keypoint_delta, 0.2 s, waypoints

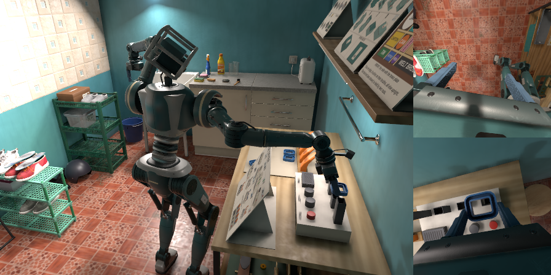R 481 657 922, 40 91 -9, -25 1 -97, 66. L -466 458 1861, 0 100 0, 87 0 -49, 110. Base. Camera 870, -1 43 90, 100 3 0

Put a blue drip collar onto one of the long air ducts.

R503518488498500490502500509 L500500500 B500500500
